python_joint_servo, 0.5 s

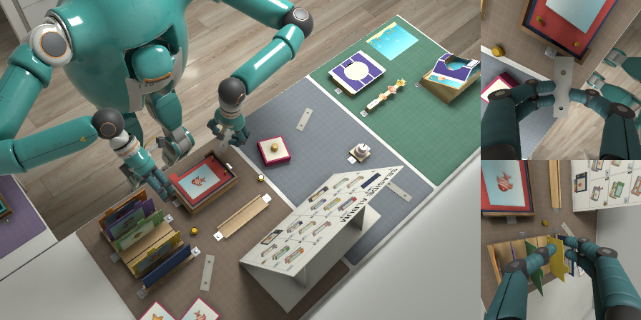R joints 57 74 -38 135 57 -77 69, 467 -208 998, 60 15 -79, 79 1 61, 12, tips 0 -15 146, 12 14 146, -12 13 146. L joints 84 45 -73 112 -97 87 -69, 391 70 890, -1 0 -100, -89 -45 1, 18, tips 0 19 130, 12 -15 131, -12 -15 131. Torso joints 473. Base. Camera 916 -420 2016, -34 36 -87, 65 76 6
right.servo_j([1.000, 1.291, -0.670, 2.352, 0.993, -1.352, 1.200])
right.gripper.move(0.012)
right.move_thumb(0.000, -0.015, 0.146)
right.move_index(0.012, 0.014, 0.146)
right.move_middle(-0.012, 0.013, 0.146)
left.servo_j([1.471, 0.783, -1.267, 1.949, -1.698, 1.523, -1.210])
left.gripper.move(0.018)
left.move_thumb(0.000, 0.019, 0.130)
left.move_index(0.012, -0.015, 0.131)
left.move_middle(-0.012, -0.015, 0.131)
torso.move(0.473)
base.move(0.000, 0.000, 0.000)

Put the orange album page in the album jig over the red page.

right.move_index(0.012, 0.015, 0.146)
right.move_middle(-0.012, 0.014, 0.146)
left.servo_j([1.496, 0.718, -1.241, 1.865, -1.685, 1.550, -0.847])
left.gripper.move(0.003)
left.move_thumb(0.000, 0.012, 0.125)
left.move_index(0.012, -0.008, 0.128)
left.move_middle(-0.012, -0.009, 0.128)
